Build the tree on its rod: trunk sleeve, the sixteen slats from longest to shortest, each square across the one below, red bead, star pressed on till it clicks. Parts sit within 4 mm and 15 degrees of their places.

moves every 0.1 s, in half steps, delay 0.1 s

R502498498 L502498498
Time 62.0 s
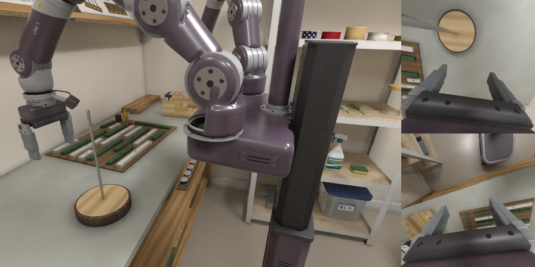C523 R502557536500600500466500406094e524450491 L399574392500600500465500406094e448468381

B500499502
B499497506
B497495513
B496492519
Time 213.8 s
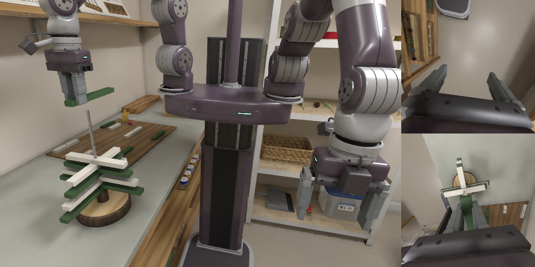C523 R419543397499600501403499525023e458446441 L560574331500600500598500479094e564468381

R509508439
R505508461
R503508484
R502506498
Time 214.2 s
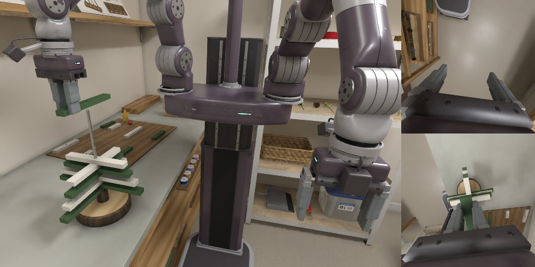C523 R420545386499600501403499525023e456450433 L560574330500600500598500479094e564468381

hold
hold
hold
R500504502
R500510502
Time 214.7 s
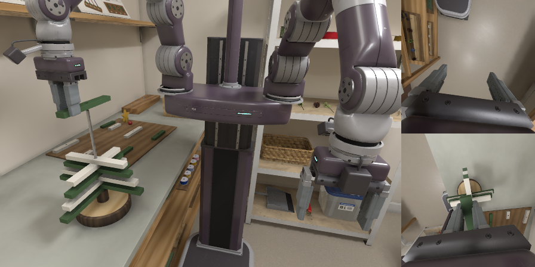C523 R420546386499600500403499525023e455450432 L560574331500600500598500479094e564468381

R502514502
R502512502
hold
hold
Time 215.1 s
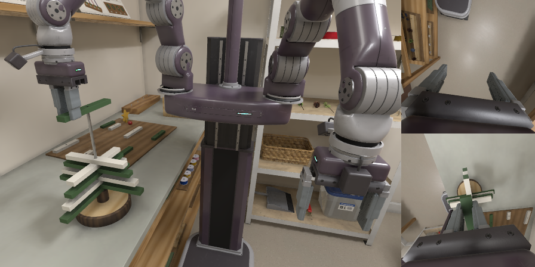C523 R420548386499600500403499525023e455451431 L560574331500600500598500479094e564468381

hold
R500518504
R500542502
R500568502
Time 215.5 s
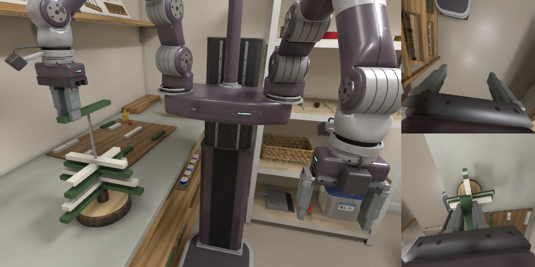C523 R420550386499600500403499525023e454451431 L560574331500600500598500479094e564468381

R500586502
R502596502
R502596502498500500500
R500586504
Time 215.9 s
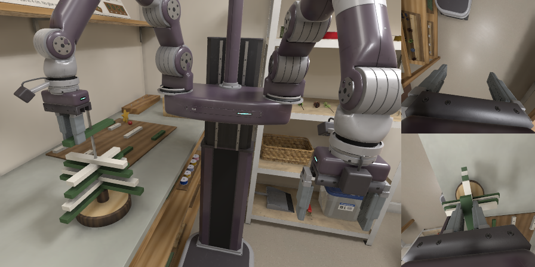C523 R420567386500600501403500525023e449458424 L560574330500600500598500479094e564468381

R500574504
R502550502
R502528502498500502521
hold
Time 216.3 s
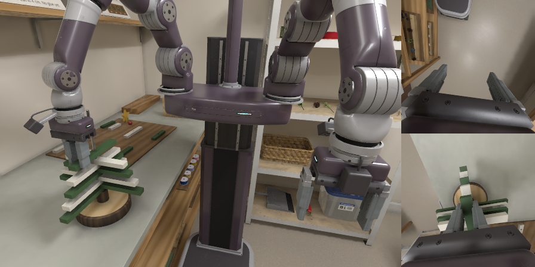C523 R420582386500600500403500525023e444467417 L560574330500600500598500479094e564468381

R500502502500500500500
R500498502
R500496500
R499478494
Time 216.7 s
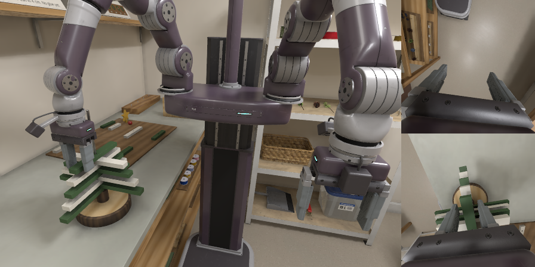C523 R420584386500600500403500525044e443468417 L560574331500600500598500479094e564468381

R491462489
R460454497
R429456518500502500500
R420470547
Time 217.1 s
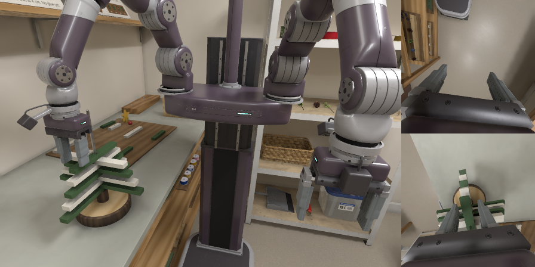C523 R417578384500600500403500525044e444466419 L560574330500600500598500479094e564468381

R426488575500502500500
R452504596500502500500
R477516608
R498522613502502502500
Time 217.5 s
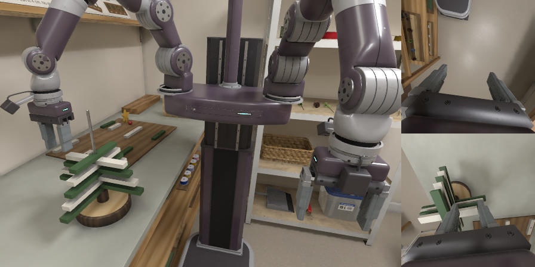C523 R402575398501600499404501526044e437464427 L560574331500600500598500479094e564468381

R508526614502502502500
R512528613
R512530611502502500500e478498546 Le500504498
R512530613
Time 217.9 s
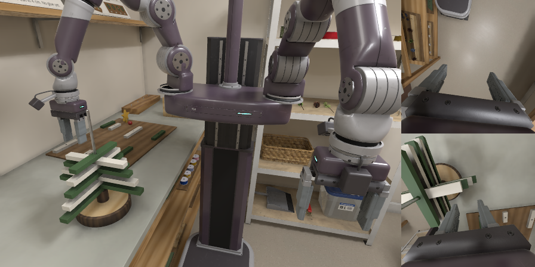C523 R402580420500600499404500527044e434463438 L560574331500600500598500479094e564468381

R514532613502502500500
R514534611
R513538609502502502500
R513550603
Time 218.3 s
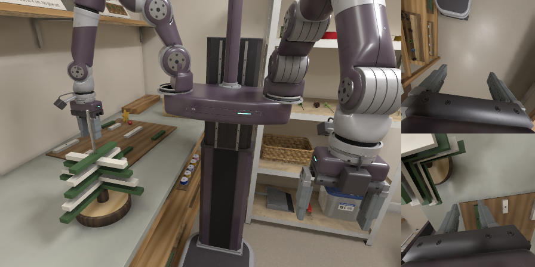C523 R404587443501600499404501529044e428464450 L560574331500600500598500479094e564468381

R512562595502502500500
R511574577502502500500
R509580561
R508578542e477572532 Le500502500
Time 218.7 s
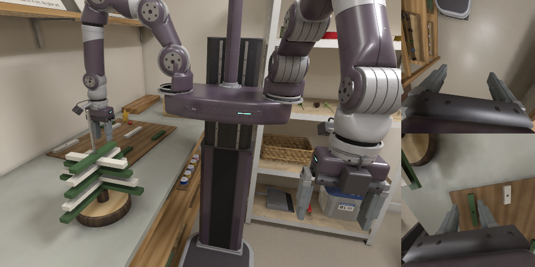C523 R406599462501600499405501530044e420473462 L560574331500600500598500479094e564468381

R508570525500502502500e492568521 Le500500502
R507554513
R507542507
R504528504
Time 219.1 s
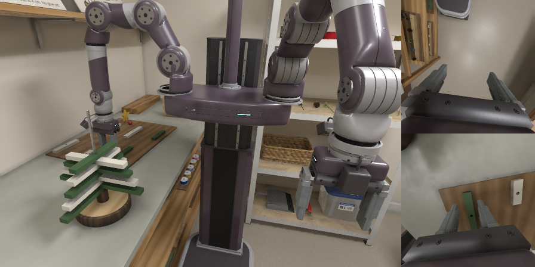C523 R406614468501600499405501531044e417487467 L560574331500600500598500479094e564468381

R502516502
hold
hold
hold
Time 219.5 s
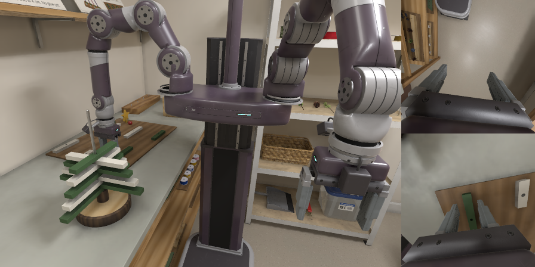C523 R407618468500600499405500531044e418492467 L560574331500600500598500479094e564468381

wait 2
R502514502
R502530502
R504540502
R502538502
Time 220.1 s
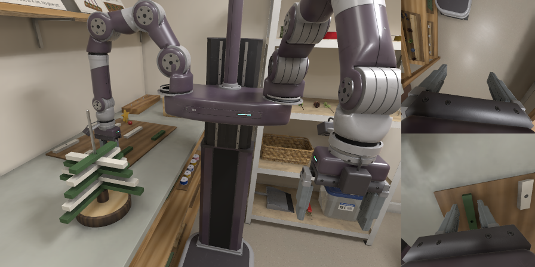C523 R407621468500600499405500531044e417495467 L560574331500600500598500479094e564468381

R502528502
R500516502
R502506502
hold
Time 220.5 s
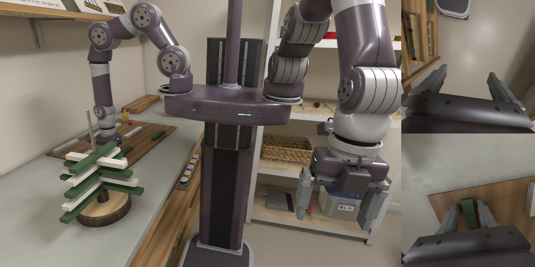C523 R407628468500600499405500531044e417501468 L560574331500600500598500479094e564468381

hold
R502498500500500500460
R502498500500500500460
R502498502500500500468
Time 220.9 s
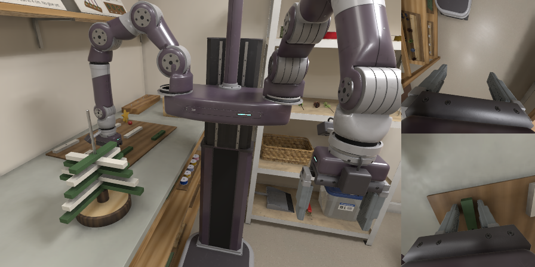C523 R407628468500600500405500531032e417501467 L560574331500600500598500479094e564468381

R500498502
R500496502
R502478502
R504454500500498500500
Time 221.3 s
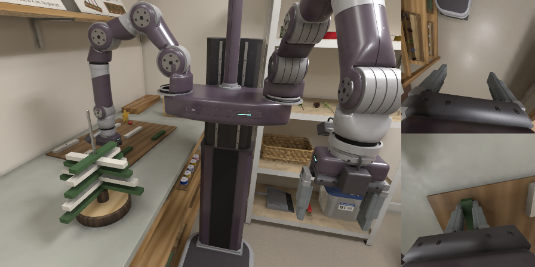C523 R407628468500600500405500531023e417501467 L560574331500600500598500479094e564468381

R507428489500488500500
R512412477500476500500
R517414468500468500500
R521428462500462498500e520430470 Le502500500
